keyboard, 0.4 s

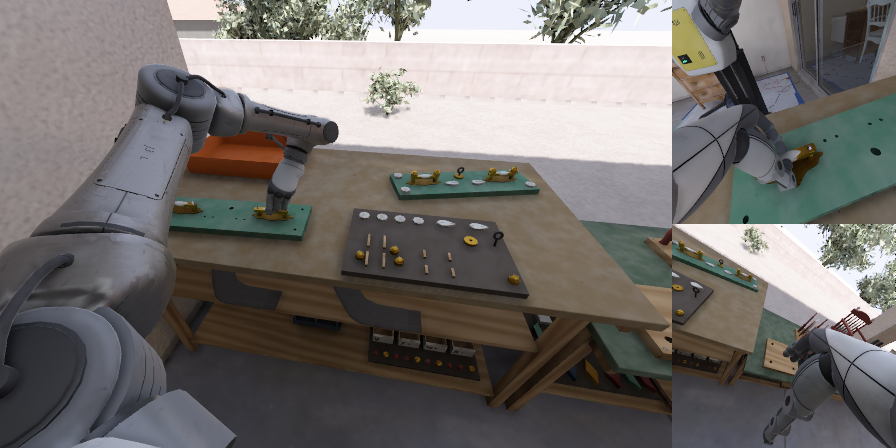R 612 228 82, 0 100 0, 49 0 87, 104, tips 9 -10 133, 25 112 135, 7 113 135, -11 113 131. L -180 436 607, -35 94 4, 8 -1 100, 2, tips 17 -38 123, 19 -64 124, 7 -48 68, -12 -47 60. Base. Head 29 39. Camera 483, 0 63 78, 100 0 0

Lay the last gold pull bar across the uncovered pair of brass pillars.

L> z8 thumb -2 10 1 index -2 -10 1
